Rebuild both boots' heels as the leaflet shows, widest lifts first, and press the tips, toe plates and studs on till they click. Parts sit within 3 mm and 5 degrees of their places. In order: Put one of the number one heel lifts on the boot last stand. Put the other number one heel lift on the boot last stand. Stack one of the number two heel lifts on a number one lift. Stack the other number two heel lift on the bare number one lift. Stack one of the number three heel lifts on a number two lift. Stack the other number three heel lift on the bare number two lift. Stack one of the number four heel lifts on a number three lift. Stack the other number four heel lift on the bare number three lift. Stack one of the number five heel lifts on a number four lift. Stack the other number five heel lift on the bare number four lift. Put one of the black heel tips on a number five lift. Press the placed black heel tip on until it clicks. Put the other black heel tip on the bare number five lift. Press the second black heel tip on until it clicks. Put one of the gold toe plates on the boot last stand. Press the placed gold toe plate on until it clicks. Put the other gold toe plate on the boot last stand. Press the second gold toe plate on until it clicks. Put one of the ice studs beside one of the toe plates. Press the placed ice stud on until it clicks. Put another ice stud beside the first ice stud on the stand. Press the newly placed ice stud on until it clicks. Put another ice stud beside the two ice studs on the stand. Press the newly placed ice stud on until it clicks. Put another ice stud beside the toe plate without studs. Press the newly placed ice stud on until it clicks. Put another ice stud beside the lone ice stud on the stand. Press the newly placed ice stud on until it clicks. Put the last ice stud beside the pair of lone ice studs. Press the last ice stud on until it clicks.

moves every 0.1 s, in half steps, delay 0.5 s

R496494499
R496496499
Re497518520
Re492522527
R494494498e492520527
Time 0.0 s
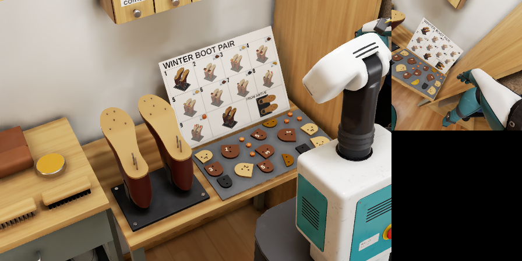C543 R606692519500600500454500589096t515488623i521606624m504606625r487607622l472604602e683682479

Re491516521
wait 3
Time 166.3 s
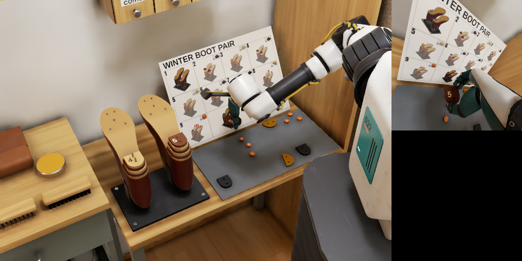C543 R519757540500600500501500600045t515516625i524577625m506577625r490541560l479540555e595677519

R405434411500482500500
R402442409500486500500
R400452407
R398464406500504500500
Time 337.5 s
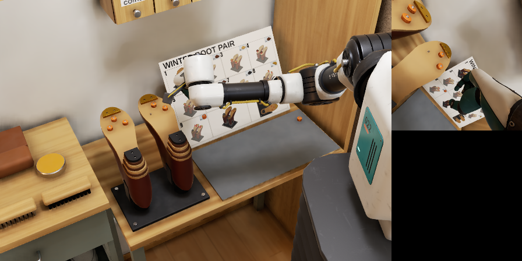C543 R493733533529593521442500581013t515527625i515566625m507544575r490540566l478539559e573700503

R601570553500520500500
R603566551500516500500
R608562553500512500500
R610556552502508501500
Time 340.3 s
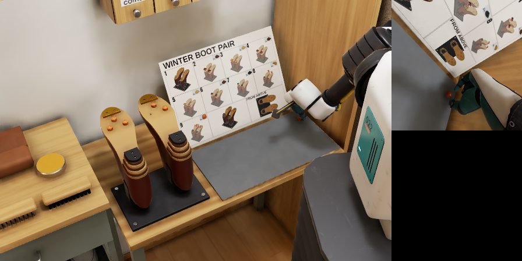C543 R578784573537591515462500593013t515527625i515566625m507544575r490540566l478539559e613677512

R498516499t500504500i500497500
R500512497t500506499i500496499m500500499r500500499
R500506497t500503500i500497500r500500501
Rt501505499i501497499r500500499
Rt501506499i500496499m500500497r500500497l501500498
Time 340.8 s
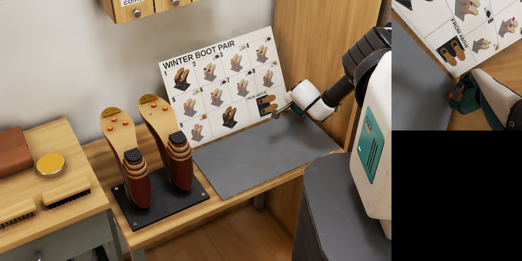C543 R578785573538591515462500593013t515527625i515566625m507544575r490540566l478539559e613679511

hold
Rm500500497r500500497l501500497
Rm500500497r500500497
R500500497m500500497l500500498
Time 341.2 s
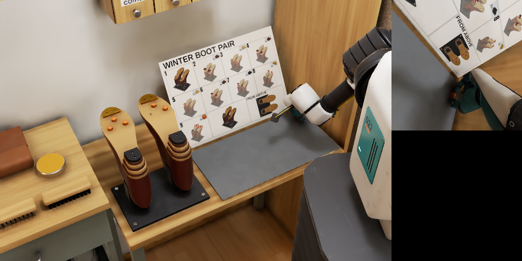C543 R577788573538591515462500592008t514530624i515563625m507544574r490540566l478539559e613683509

R500502497
Rm500500497r500501498l500501498
R500498497
R500490497
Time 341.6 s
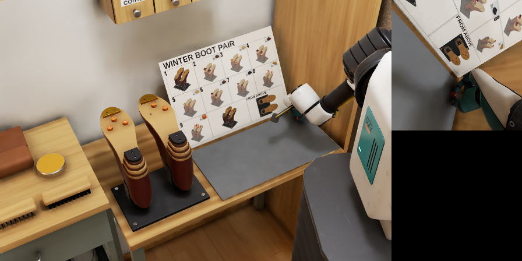C543 R577788573538591516462500592005t514533624i515562624m507544569r490540561l479539556e613684509

R500482497
R500476497r500501500
R500478497i500498500m499500501
R497484498500498500500
R497490498r500500501l500500501
Ri500497499m500500501
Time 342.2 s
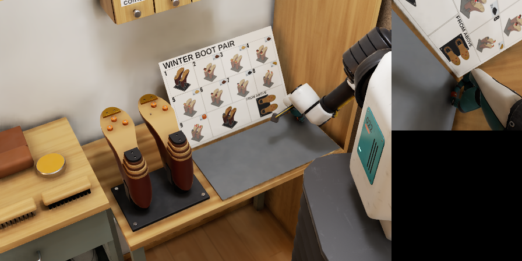C543 R577788573537591515462500593004t514534624i515562625m507544567r490541559l479540554e613683509

hold
hold
R500504497
R500514497
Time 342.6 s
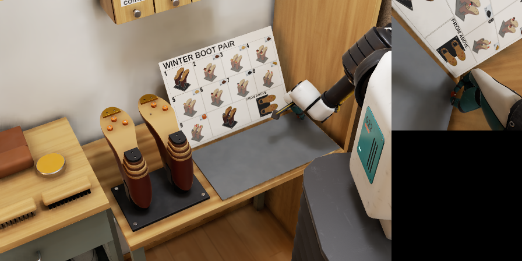C543 R578784573537591515462500592004t515534624i515562625m506544567r490541559l479540554e613678512

R500516497
R500510497t500502500
R498504499t500501500i500499500
Rt500499500i500501500
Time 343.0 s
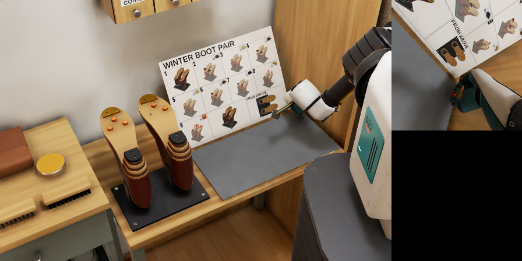C543 R577784573537592515461500592004t515534624i515562625m506544568r490541560l478540555e613678512

Rt500497500i500503500
Ri500503500
hold
hold
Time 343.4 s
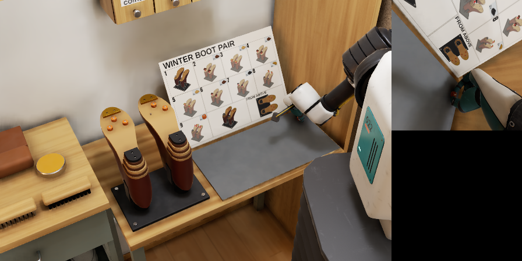C543 R578787573537592515461500592004t515534624i515562625m506544568r490541560l478540555e613683509

Ri500503501
R500496497t501498500
R498488499i499503501
R498480499i499503501
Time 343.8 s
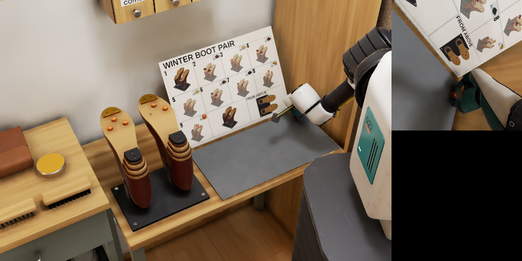C543 R578788573537592515461500592007t514531624i516563624m506544568r490541560l478540555e613683509

R498474499t500498500i499500500m500500502r500500502l500500501
R500476497m500499503l500499502
R500482497m500499504l501499503
Ri501500500m500499503r500500502l501499503
Rt500499500i500501500m500500502
Rm500501502r500500502l500500502
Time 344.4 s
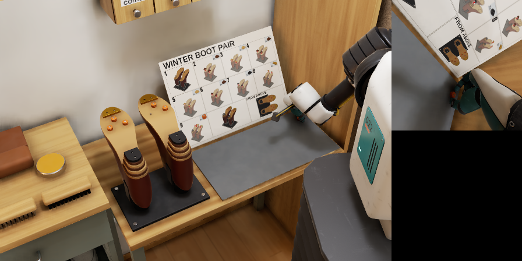C543 R578786573537592515461500592011t515529624i515566626m506544568r490541560l478540555e613679511

Rr500500502
R498500499m500501502
R499506502i500499500r500499501
R499512502
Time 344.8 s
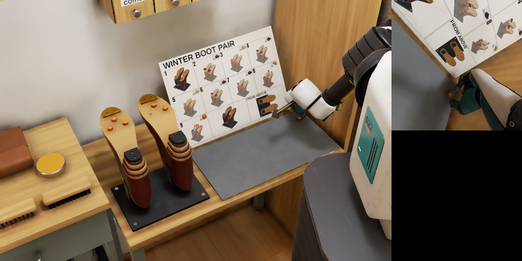C543 R578783573537592516461500592011t515528624i515566625m506543572r490541563l479539558e613677513

R500516500
R498514499t500501500i500498500
R500510497t501505499i501494499m500500498r500500498l500500498
Rt500501500i500498500m499500500r500500501l501500500
Rt501504499i501494498m500500498r500500499l500500499
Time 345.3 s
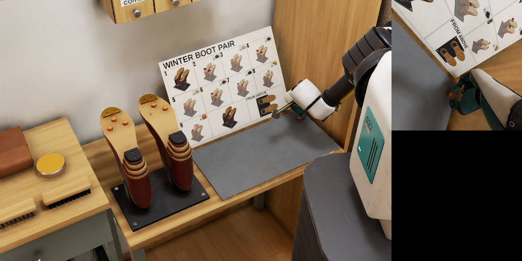C543 R578785573537592515461500592013t515528624i515567625m507544574r490541566l479539560e613680511

Ri501495499m500500497r500500498l500501498
R500500497t501503500l500500497
Rt500502500m500500497r500500497l501500497
Rm500500497r500500497l501501498
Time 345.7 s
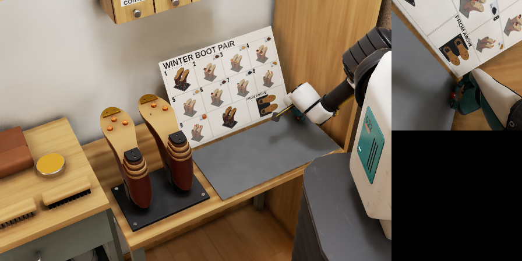C543 R578788573537591516461500592011t515529624i515565625m507544574r490540565l479539559e613683509

R498502496t500503500i500497500m500500497l500501498
R498504496i500497499r499501498
R500502497m500500498l500500499
R501494496t501504499i500496499
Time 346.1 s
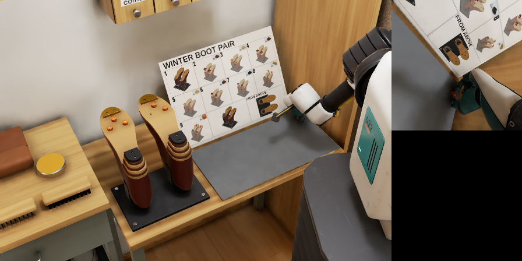C543 R578788573537591516461500592006t515532623i516561625m506544571r490540563l478540557e613683509

R500486497r500501499
R500478497t501502500i500497500
R500476497m500500501
R498480496r500500501
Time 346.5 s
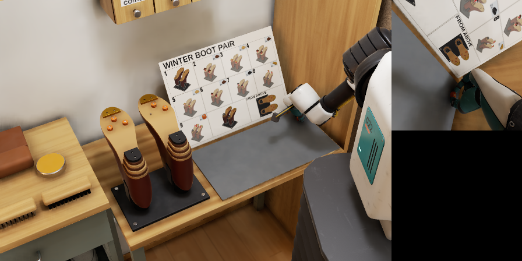C543 R577788573537591516461500592005t515532624i516561625m507544568r490540560l479540555e612684509

Rt501504499i501496499
R498492499
hold
hold
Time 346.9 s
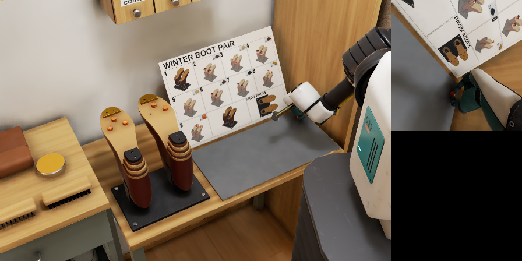C543 R578786573537592515461500592004t515533624i516560625m507544566r490541559l479540554e613681510

hold
R484486495501508498500
R466476488501516498500
R432462479500526500500
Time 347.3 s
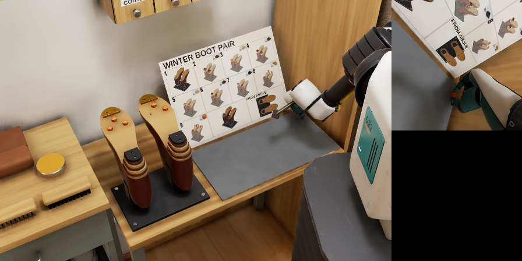C543 R578784573537592515461500592004t515533624i516560625m507544567r490541560l479540554e613678512

R410452472500534500500
R391444467500536500500
R385440465498534499500
R382434465498528499500
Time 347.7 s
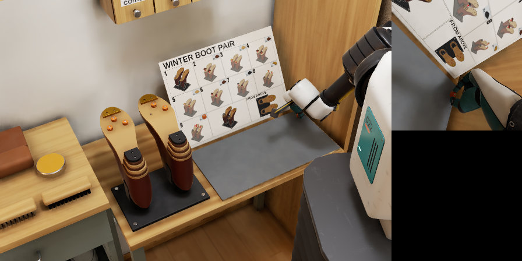C543 R575782572538591514466500594004t516533624i516560625m507544567r490541560l479540554e611677513

R382430462500524500500
R382428462501516498500t500505499i500495499
R386428460r500500499
R388426461498498499500
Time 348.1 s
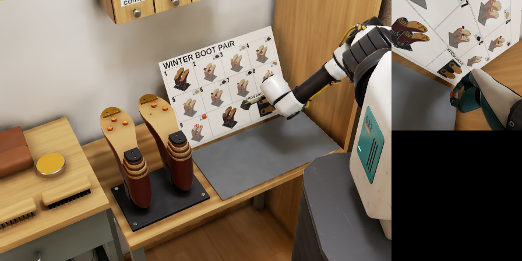C543 R555773566540592505489500599004t516533624i516560625m507544567r490541560l479540554e600678517

R389424460500492500500m500500499
R390424458500484500500t500504499i501496499
R393424455500476500500m499500500
R394424454500468500500m500500501r500500501
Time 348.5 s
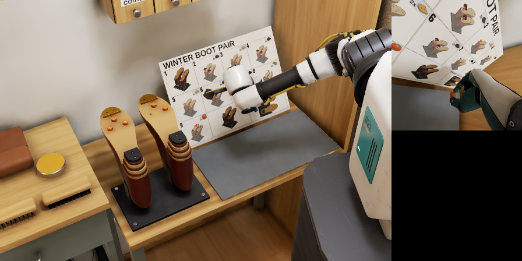C543 R535761560540592500500500600004t516533624i516560625m507544567r490541560l479540554e591684515

R393426451500462500500l500500501
R394430446500456500500
R394432441502452501500t500505499
R393442435502454501500i500495499r500500499l501500499
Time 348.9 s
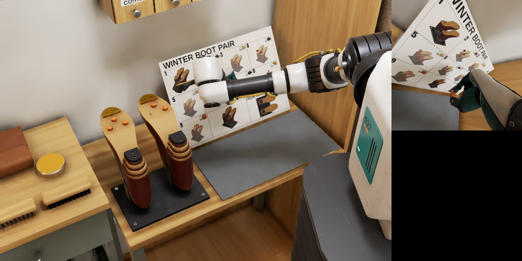C543 R513746552540591503493500600004t515533624i516560625m507544567r490541559l479540554e576694509

R392452430502456501500m500500499
R393468425500464500500
R398484426500474500500
R415498437500486500500
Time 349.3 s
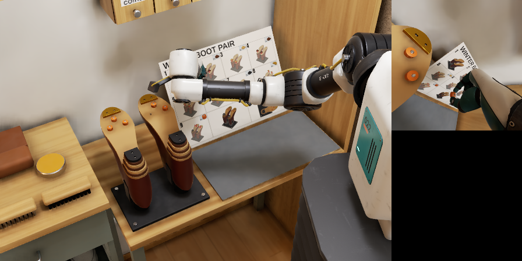C543 R491732542538591513466501594004t515533624i516560625m507544568r490541560l478540555e561701499

R439508454
R470516476502500501500
R492520491t501504499i501496499
R502516497m500500501l500500501
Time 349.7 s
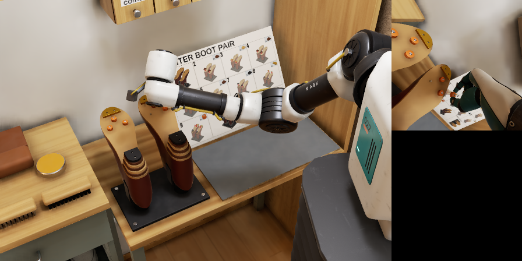C543 R467724527533591524441501580004t515533624i516560626m507544567r490541560l479540554e540704480

R504508498r500500501
hold
hold
hold
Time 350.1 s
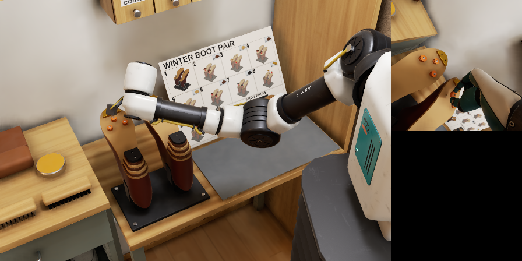C543 R458726521533591525439500579004t515533624i516560626m507544567r490541560l479540554e533703472

hold
hold
hold
hold
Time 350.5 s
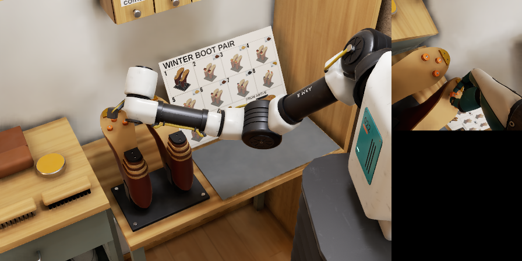C543 R458729521532591525439500579004t515533624i516560626m507544567r490541560l479540555e533703472

R506496499
hold
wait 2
R504500498
R503502500
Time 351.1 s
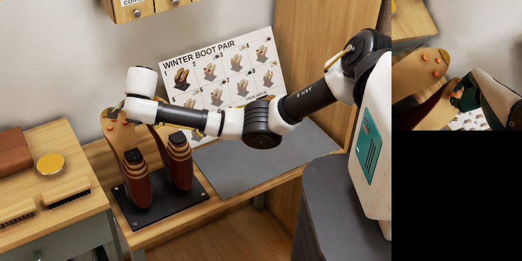C543 R458728521532591525439500579004t515533624i516560626m507544567r490541560l479540555e533703472

R503504500
R501502498
R502504497
R502506497
hold
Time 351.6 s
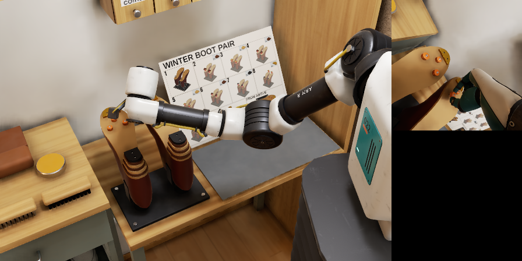C543 R459729521532591525439500579004t515533624i516560626m507544567r490541560l479540555e534704472

hold
hold
Rt500502499i500498499
Rt500499500i500499500
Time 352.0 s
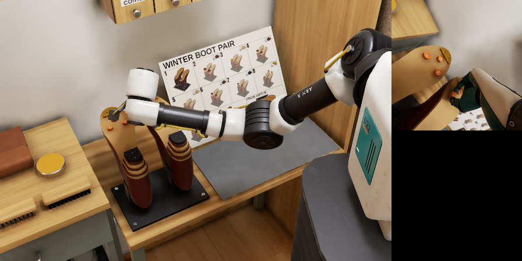C543 R459731521532591525439500579004t515533624i516560626m507544567r490541560l479540555e534704472

Rt500498500i500502500
Rt500496500i500504500
Rt500495500i499507500m500500502r500500501l500500501
Rt500497500i499505500m500499503r500499503l500500502
Rm500500505l500500503
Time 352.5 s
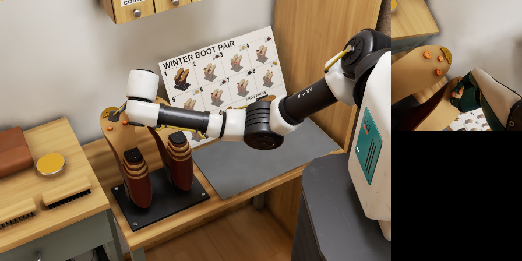C543 R459731521532591525439500579005t515532624i516560626m507544568r490541560l479540555e534704472

Rm500499503r500499503l500500502
R501492498m499500502l500500502
R501484498i500499500m499500502r500500502
R503480500494500508500
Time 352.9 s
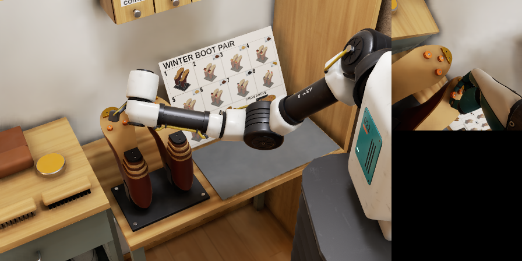C543 R459731521532591525439500579012t515528624i515566626m507544569r490541562l478540556e534704472

R507482501485500519500
R510488503479500529500r500500501l501499501
R510492503475500534500
R508494503474500533500
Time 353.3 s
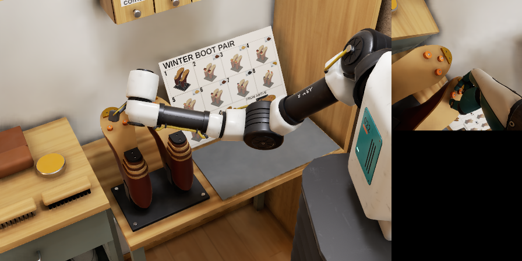C543 R459731521532591525439500579012t515528624i515567626m506543572r490540564l478540558e534704472

R506496502475500531500
R506496499481500523500
hold
hold
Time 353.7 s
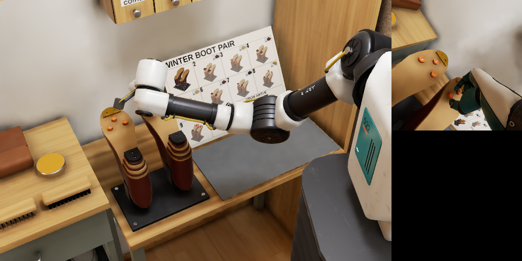C543 R459729521519597515439499579012t515528624i515566626m506543574r490540566l479540559e539705477

hold
Rt500505500i500493500
hold
Rt500505500i501493500
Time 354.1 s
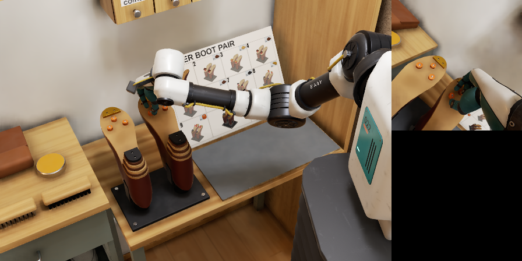C543 R459729522500600500439500579012t515528624i515566626m506543574r490540566l479539559e550704489

Rt500505500i501495500
Rt500505500
R501496498t500505500
Rt500504499i500494498
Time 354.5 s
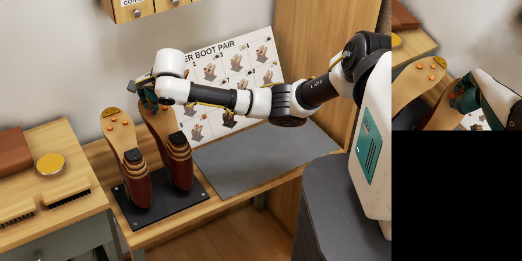C543 R459729521500600500439500579006t515531625i515561626m506543574r490540566l479539559e551704490

Rt500501500i500499500
R501500498
R501508498i500502500
R502520497
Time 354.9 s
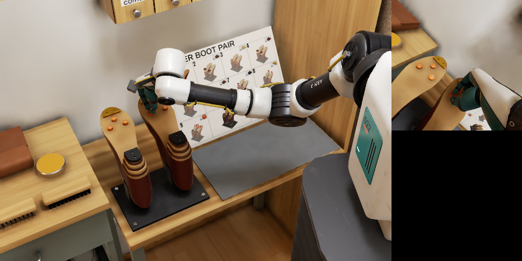C543 R459728522500600500439500579000t515536625i516557626m506543574r490540566l479539559e551704490

R502526497
R502532497
R501536498t500501500
R503538500
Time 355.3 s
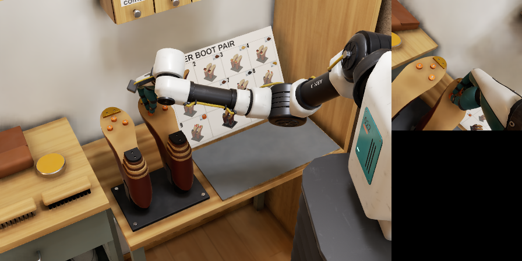C543 R459729522500600500439500579000t515537624i516556626m506543574r490540566l479539559e551704490

Rt501503499i500498499
R503528500t501507498i501494498m500500498r500501498l500500498
R503512500t502511496i502489496m500500497r500500497
R501494498t502516494i503484494l501500497
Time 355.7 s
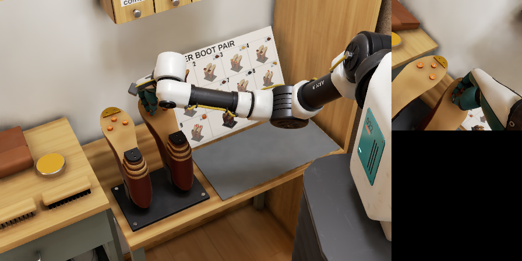C543 R459730521499600501439498579000t515538624i516556625m506543574r490540566l479539559e551705489

R501476498t502518493i503483493m500500497r500500497
R502466497m500500497r500500497l501500497
R502462494t502513495i502488494m500500497
R503476492t502510496i501490495m500500497r499500497l500500498
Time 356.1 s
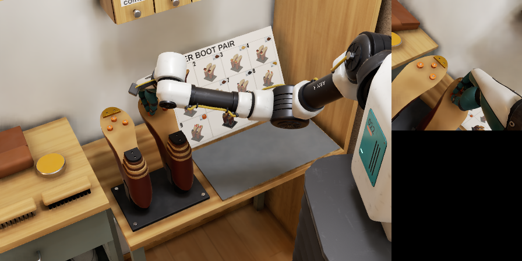C543 R459730522499600500439499579000t515539624i516555625m506544573r490541564l479539558e551705489

Rt500495502i498504502m500500505r499500505l499500505
Rt501501500i499499500m500500505r499500504l500500504
Rt501506498i501493498m500500502r500501502l500501501
Rt501497501i500502501m500500502r500500502l500500502
